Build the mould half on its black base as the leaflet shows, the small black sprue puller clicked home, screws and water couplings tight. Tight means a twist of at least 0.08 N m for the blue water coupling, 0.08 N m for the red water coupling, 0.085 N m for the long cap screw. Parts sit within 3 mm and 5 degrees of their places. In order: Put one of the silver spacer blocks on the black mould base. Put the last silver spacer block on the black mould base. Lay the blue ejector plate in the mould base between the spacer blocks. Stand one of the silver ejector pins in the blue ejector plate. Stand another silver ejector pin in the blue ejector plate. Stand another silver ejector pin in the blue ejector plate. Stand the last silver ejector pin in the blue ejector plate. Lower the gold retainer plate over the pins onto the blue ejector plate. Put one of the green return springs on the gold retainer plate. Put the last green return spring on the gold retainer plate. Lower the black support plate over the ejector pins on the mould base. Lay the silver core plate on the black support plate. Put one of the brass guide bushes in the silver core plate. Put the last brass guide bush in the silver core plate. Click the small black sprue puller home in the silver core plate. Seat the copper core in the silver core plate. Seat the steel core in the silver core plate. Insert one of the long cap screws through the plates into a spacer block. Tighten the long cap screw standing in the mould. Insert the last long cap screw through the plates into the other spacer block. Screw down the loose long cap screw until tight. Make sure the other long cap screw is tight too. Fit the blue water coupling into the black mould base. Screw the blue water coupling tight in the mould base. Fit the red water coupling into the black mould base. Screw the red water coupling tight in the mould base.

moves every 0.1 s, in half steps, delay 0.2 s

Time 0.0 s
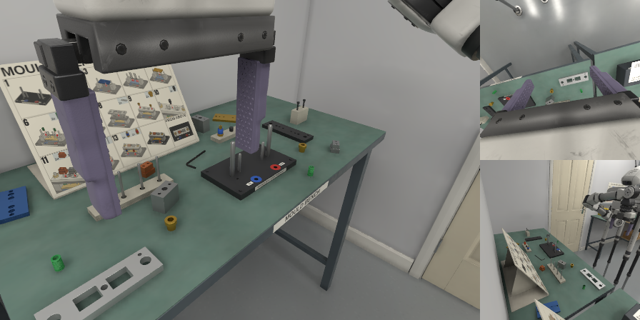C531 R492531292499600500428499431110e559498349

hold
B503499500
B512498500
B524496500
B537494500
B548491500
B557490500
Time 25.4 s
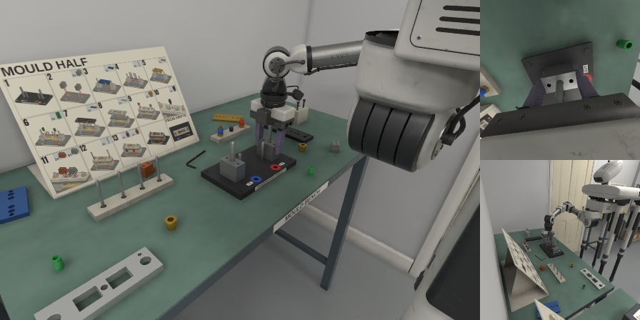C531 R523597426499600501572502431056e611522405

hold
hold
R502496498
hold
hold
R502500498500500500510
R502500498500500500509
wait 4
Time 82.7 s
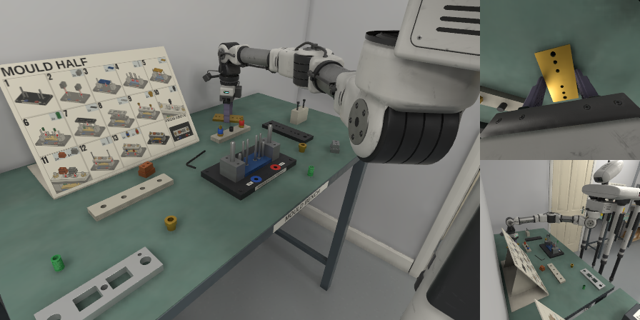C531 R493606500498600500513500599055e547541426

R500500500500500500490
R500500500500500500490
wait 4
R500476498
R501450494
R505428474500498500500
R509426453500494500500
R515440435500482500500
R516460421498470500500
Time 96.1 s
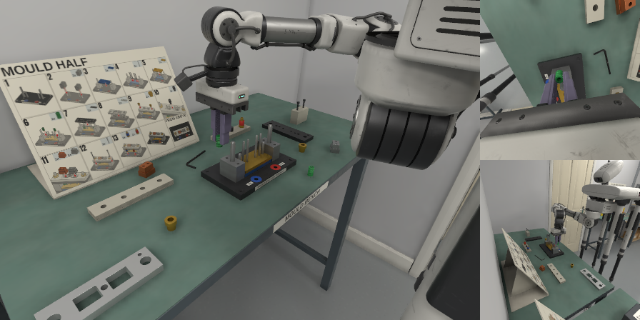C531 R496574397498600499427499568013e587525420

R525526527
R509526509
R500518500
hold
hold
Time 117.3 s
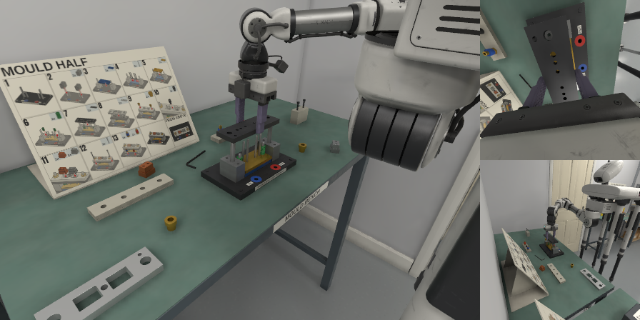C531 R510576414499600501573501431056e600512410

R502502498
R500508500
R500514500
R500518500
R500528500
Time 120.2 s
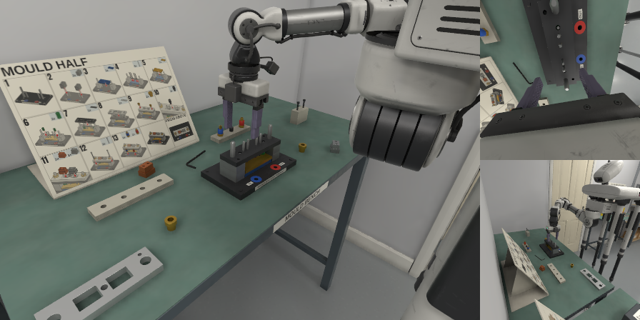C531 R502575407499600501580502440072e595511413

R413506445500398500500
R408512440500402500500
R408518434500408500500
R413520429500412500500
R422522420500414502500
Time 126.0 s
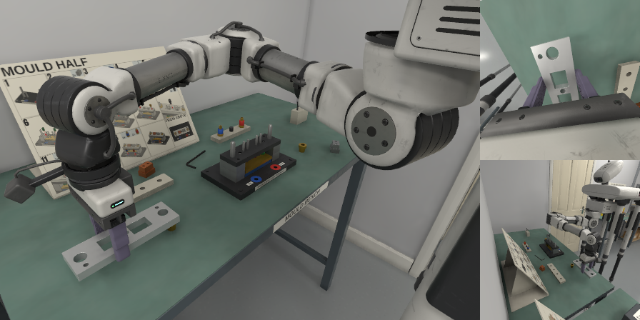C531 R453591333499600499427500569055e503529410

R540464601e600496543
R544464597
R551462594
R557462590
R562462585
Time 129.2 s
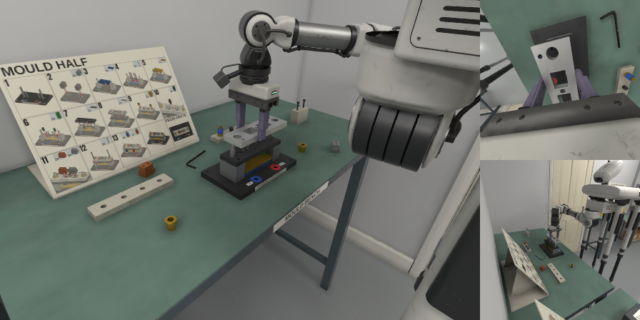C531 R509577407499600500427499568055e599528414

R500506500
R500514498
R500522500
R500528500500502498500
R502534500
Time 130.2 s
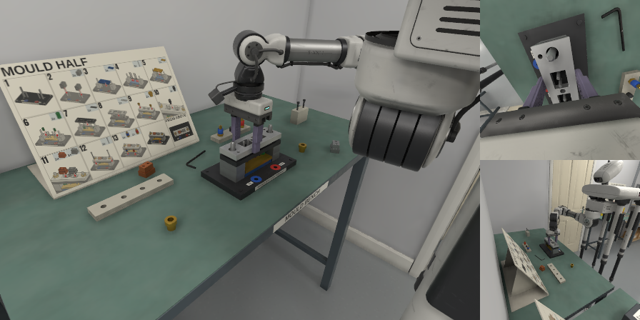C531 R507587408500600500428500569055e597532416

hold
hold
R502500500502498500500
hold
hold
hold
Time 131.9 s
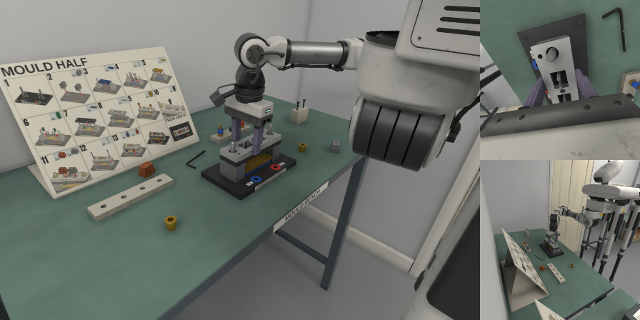C531 R507588408499600501427499569061e598533416

hold
hold
R498478498
R493458493
R466458476
R436474457
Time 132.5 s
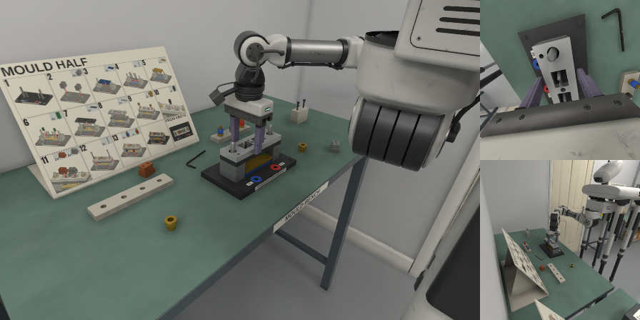C531 R507584408499600501427498569064e597530416

R416496441
R412514433
R417526425
R426526418
R435526411498498502500
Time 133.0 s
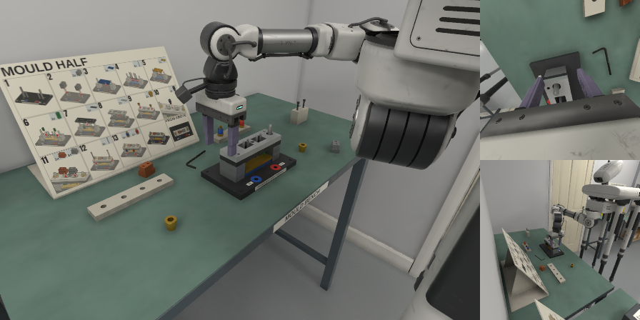C531 R487583393499600501427499569064e573526424

R444526404e393514509
R452528401
R458528399
R467528406
R474528419
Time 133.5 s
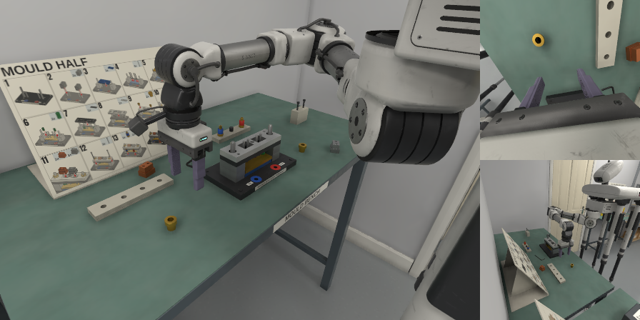C531 R474590371499600500427499568064e550528426

R485526448
R493524473498500500500
R497516490
hold
hold
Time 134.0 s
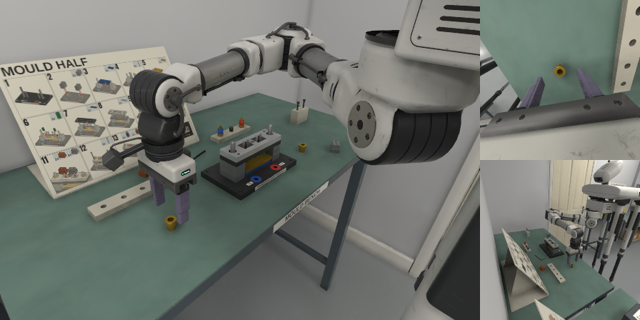C531 R470596356499600500427500568064e531530423

hold
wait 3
R500514500500500500476
R500528500
R500530500
R498520500
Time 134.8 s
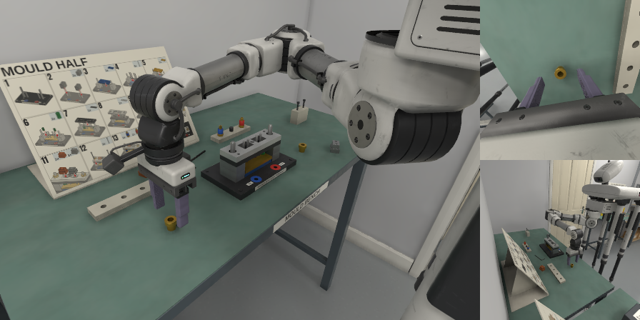C531 R470600356499600499427500568064e530532423

R498510500
R500504500
hold
hold
hold
hold
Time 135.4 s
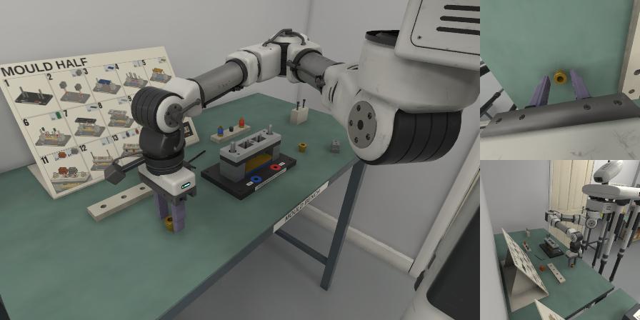C531 R469602356499600499427500568040e530533423

R500500500500500500460
hold
hold
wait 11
R500478502
R501456506
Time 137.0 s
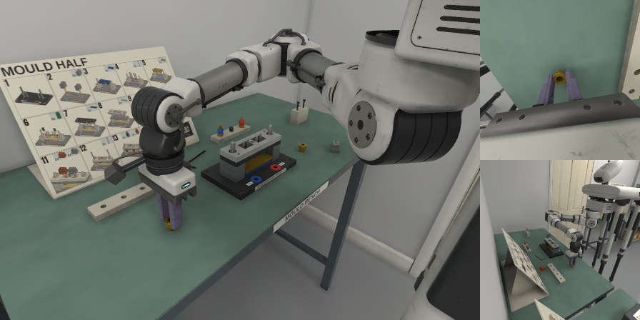C531 R469602356499600499427500568023e530533423

R506434521
R512428539
R518434562e569476511
R522446579e581486510
R531456588e590492507
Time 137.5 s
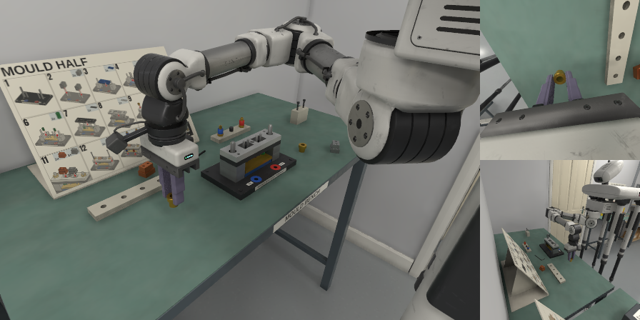C531 R472587363499600500427499568023e539526425

R539460588
R550464584
R558464578
R567466571
R570466566502502498500
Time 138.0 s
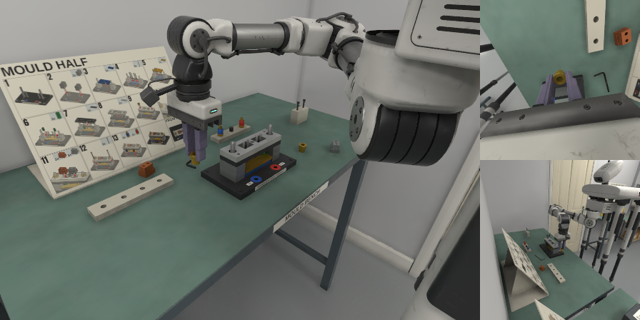C531 R481578383499600499427499568023e559525426

R567474555
R558484544
R541498530
R522508516
R509510507
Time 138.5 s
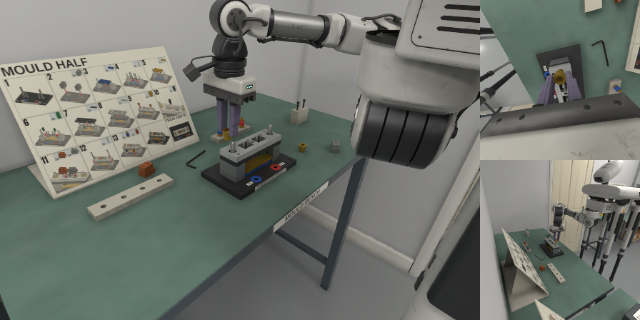C531 R497571398499600500427499569023e583525421

R502506502
hold
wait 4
R500502500498500500500
R500504500
R500504500
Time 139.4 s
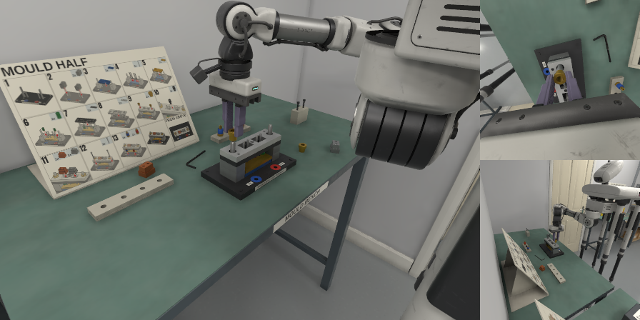C531 R499573399499600501427499569023e587526420

R500506500
R500508500
R500512500
R500518500502500502500
R500522500
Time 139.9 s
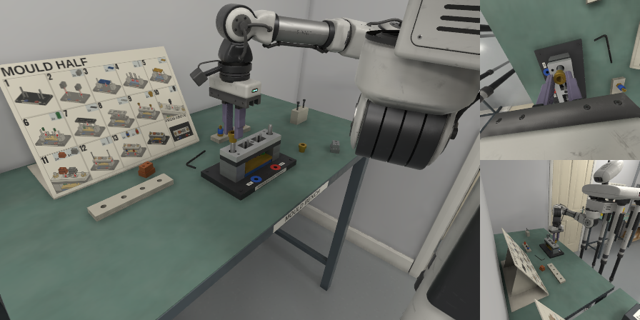C531 R499574399499600500427500569023e587527420

R500522500502502502500
R500520502502502502500
R500516502502500502500
R500512500
R500510500
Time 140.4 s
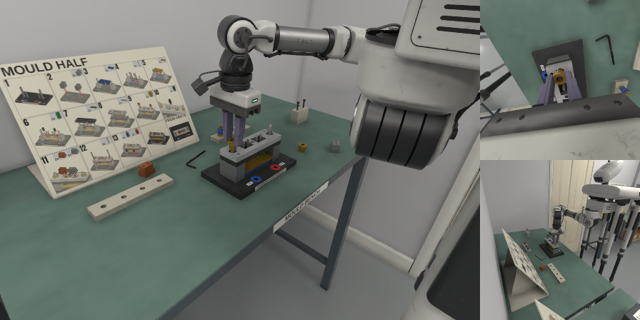C531 R499579399498600501428498569023e588530420

R500508500
R500506500
hold
hold
hold
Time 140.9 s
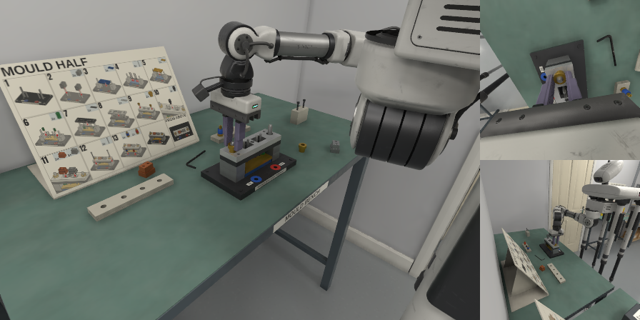C531 R499582399498600501428497569023e588531420

R498504500498500498500
R498510500496500498500
R500514500496500498500e496512502
R500514500e500516502
hold
hold
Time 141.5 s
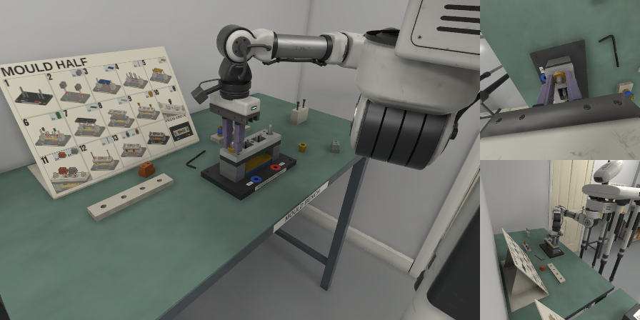C531 R499584400499600500428500569023e588532420

hold
R500502500500500500510
R500502500500500500509
hold
hold
hold
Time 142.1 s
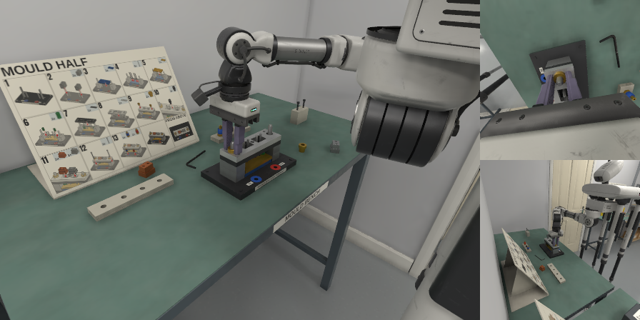C531 R499584400499600500428499569023e588533421

R500502500
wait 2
R506482505500500500508
R517464514
R543460535
R565470551
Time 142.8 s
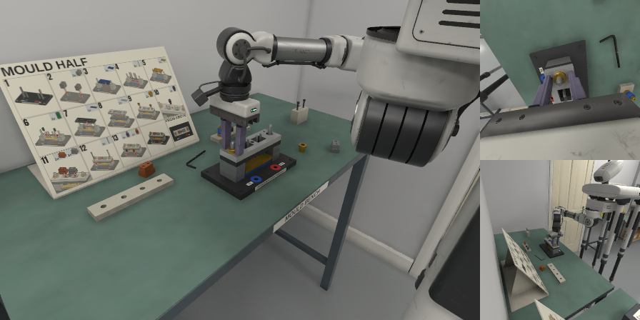C531 R499584400499600500427499569032e588533420

R580478563
R584482567
R587486569e581478440
R587488569e573470439
R587490569e562488444
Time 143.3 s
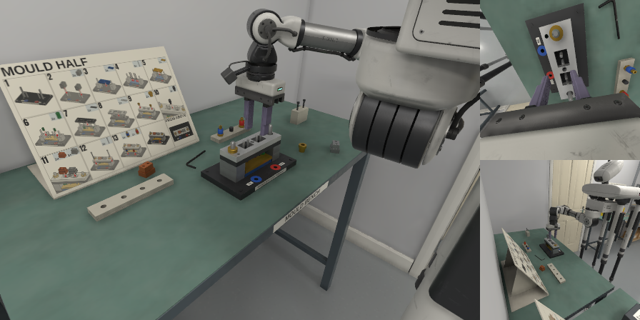C531 R517576414499600500428499569040e610530408

R585496569
R585510569
R584524567
R574548558500498500500
R561568549
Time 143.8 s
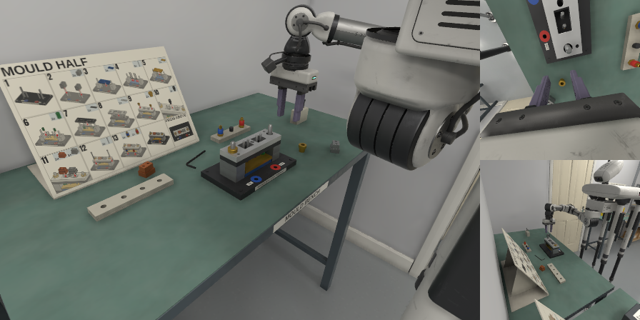C531 R540575432499600500427499569040e623532395

R541578532
R524576519
R509558509
R504538504
R500520500
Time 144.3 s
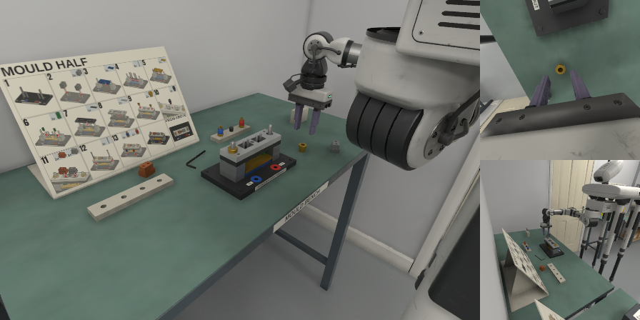C531 R552593442499600499427500568040e627541391

R500508500
hold
hold
hold
hold
hold
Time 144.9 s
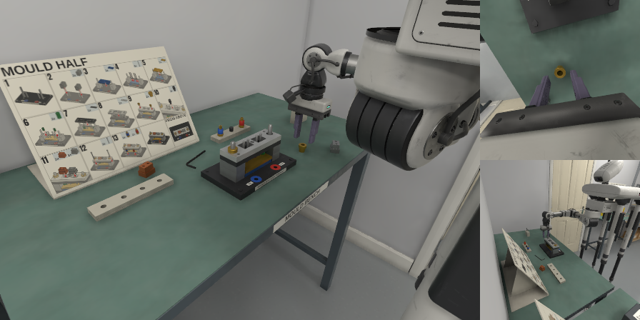C531 R552596442499600500427499568040e627542391

R500516500
R500530498502500498500
R500532498
R500522500
R500512500
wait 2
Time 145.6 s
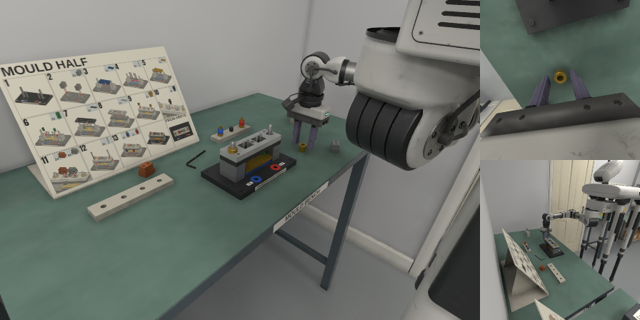C531 R552602442500600501427499568040e627544390

hold
R500500500500500500460
hold
hold
hold
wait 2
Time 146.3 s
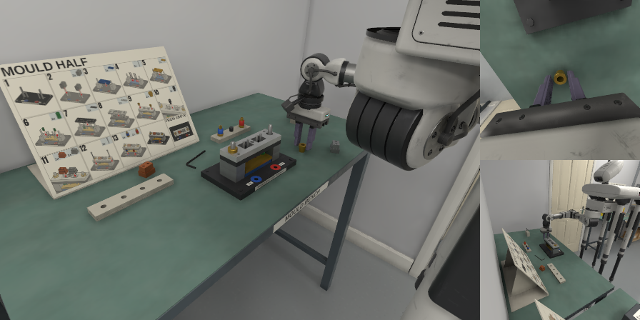C531 R552602442500600501427499568024e627545390

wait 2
R498478498
R492452495
R479428488
R466418480e486464521
R449416471
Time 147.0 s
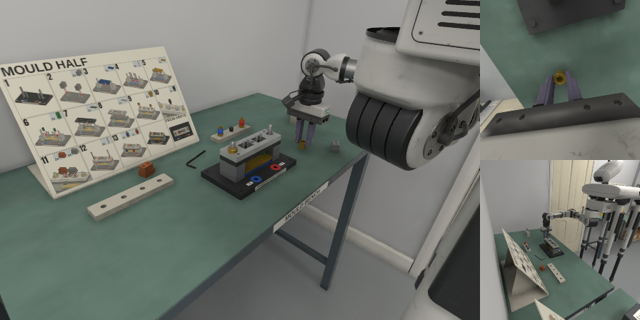C531 R551596441500600501427499568022e627540391

R437420465500502500500
R426428458
R422436458
R426454458
R433472463
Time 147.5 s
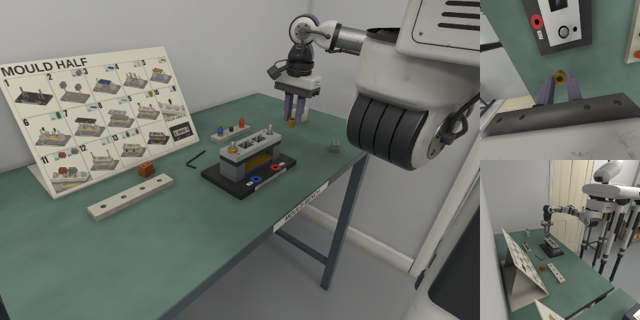C531 R538577434500600501428499569022e621532398

R454496475
R477514488
R492516495
hold
hold
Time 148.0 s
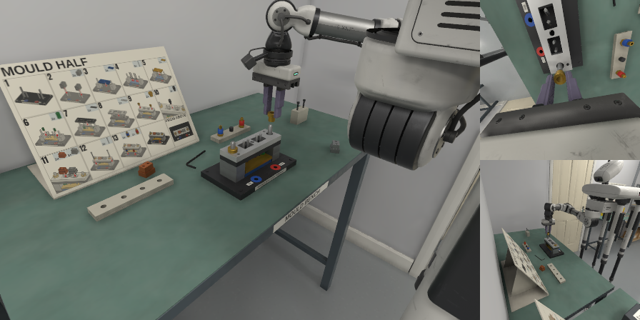C531 R524572426500600501427499569022e612527406

hold
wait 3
R502502500498500500500
R502504502
R502506502498500502500
R500506500
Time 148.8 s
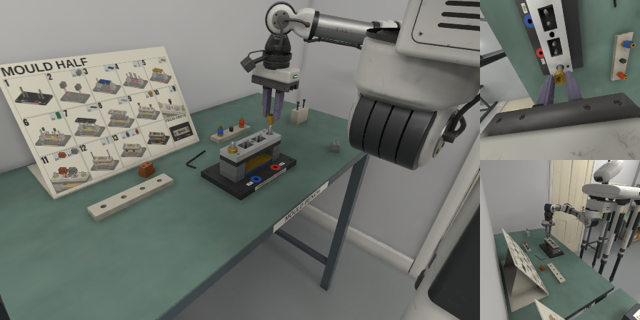C531 R524573426500600501427499569022e612527406

R500508500
R500512500
R500518500502500500500
R500524500
R500524500502500500500
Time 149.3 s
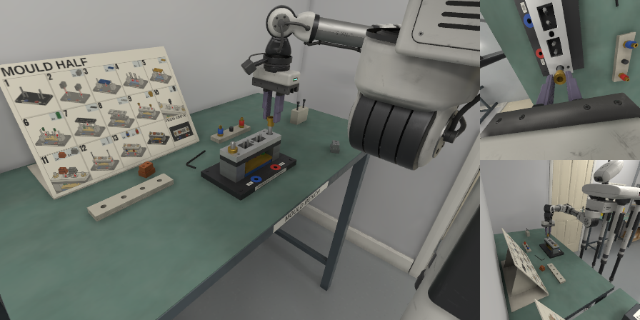C531 R524575426499600500427499569022e612529406

R500520502502500502500
R500514502
R500510502
R500510502
R500510502
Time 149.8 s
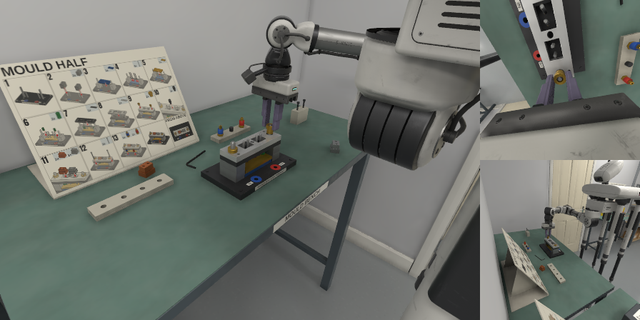C531 R524580426498600501427498569022e613532405

hold
hold
hold
R500506502500500498500
R500512502498500498500
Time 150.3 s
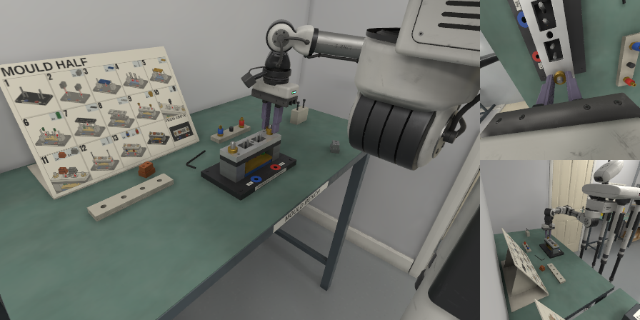C531 R524582426498600501427498569022e613533405

R500514502498500498500
R500512500
hold
hold
R500506502500500500510
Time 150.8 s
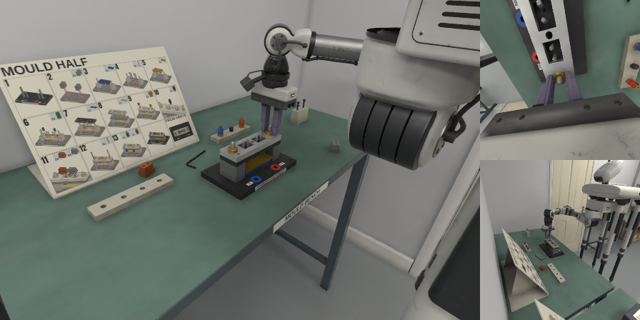C531 R524584426499600500427499569022e612533406

R500506502500500500509
hold
hold
R500502500
hold
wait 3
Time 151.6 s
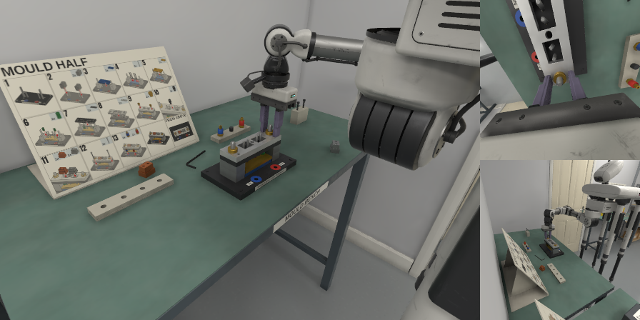C531 R524585426499600500427499569031e612533406

R500480500
R500458502
R493438511
R481436526
R467468551
R452508571
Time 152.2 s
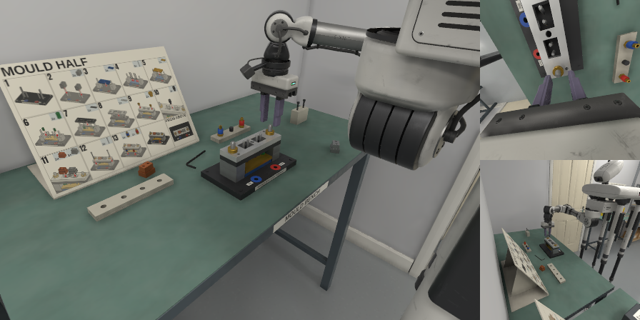C531 R523575428499600500427499569031e612529406

R447534583
R445538585
R445538585
R445538585
R445540585
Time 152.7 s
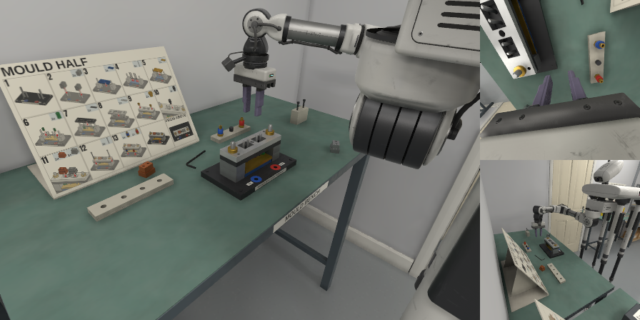C531 R510578446499600499427500569031e598529415

R447540583
R459548564
R473554543
R488546523
R495534508
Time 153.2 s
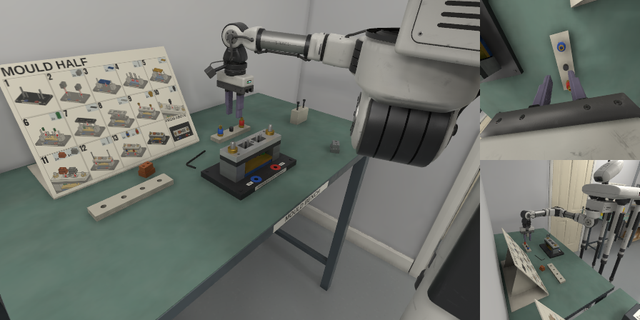C531 R498589465499600499427500569031e580533423

R500518500
hold
hold
hold
hold
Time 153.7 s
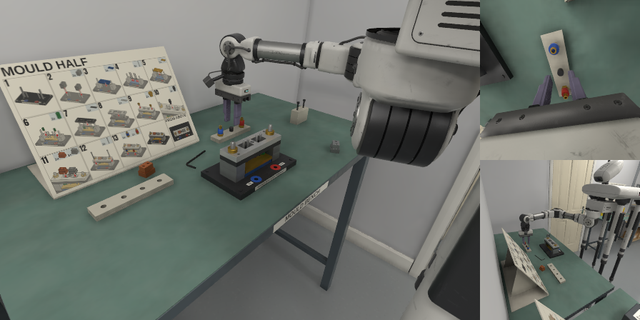C531 R497595467499600500427499569031e578537424

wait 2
R500518502
R498532502e498526500
R498536500e498526500
R500524500
R502512500
R500504500
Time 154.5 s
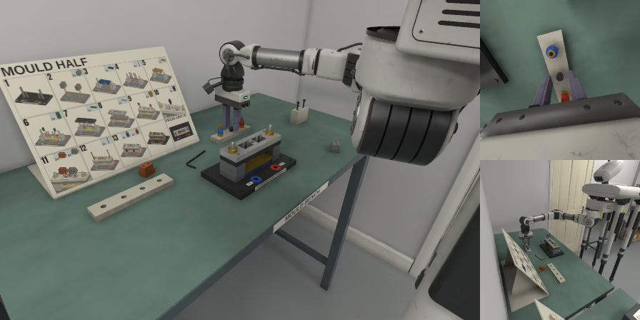C531 R497601467499600500427500569031e577540424

hold
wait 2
R500500500500498502468
hold
R500500500500500500500
hold
